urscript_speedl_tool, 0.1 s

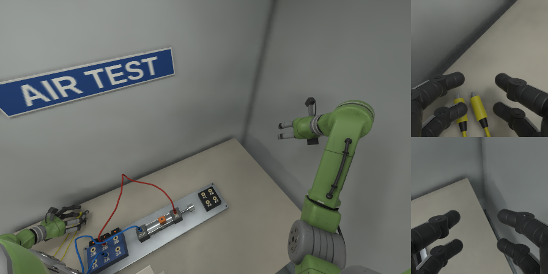R 309 479 470, -11 78 61, 99 5 11, 39, tips 18 -28 147, 18 27 146, -18 28 147, -18 -28 147. L -560 827 299, 32 66 68, 90 2 -44, 32, tips 18 24 146, 18 -24 147, -18 -21 145, -18 24 147. Base. Camera 865, 0 73 68, 100 0 0

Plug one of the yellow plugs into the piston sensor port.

speedl(in_tool([0.000, 0.000, 0.000, 0.00, 0.00, 0.00]), a=5) # right
rq_move(175) # right
set_thumb([0.000, 0.000, 0.000]) # right
set_index([0.000, 0.000, 0.000]) # right
set_middle([0.000, 0.000, 0.000]) # right
set_ring([0.000, 0.000, 0.000]) # right
speedl(in_tool([0.000, 0.000, 0.000, 0.00, 0.00, 0.00]), a=5) # left
rq_move(190) # left
set_thumb([0.000, 0.000, 0.000]) # left
set_index([0.000, 0.000, 0.000]) # left
set_middle([0.000, -0.004, 0.010]) # left
set_ring([0.000, 0.000, 0.000]) # left
set_base([0.000, 0.000, 0.00])
